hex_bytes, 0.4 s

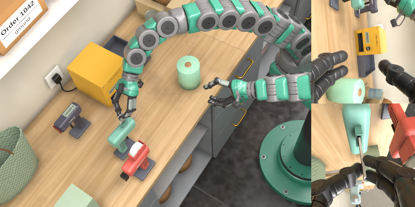R -295 1284 729, -33 74 -58, 81 -10 -58, 0, tips 0 -7 145, 12 7 147, -12 8 146. L 40 1266 787, -90 37 22, -28 -89 37, 42, tips 0 30 146, 12 -29 147, -12 -29 147. Camera 1516, -11 85 51, 99 13 0

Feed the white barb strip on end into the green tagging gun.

8207FB829800800800FFF800800800800800800800800800800800800800800800AC5800800800800800800800800800
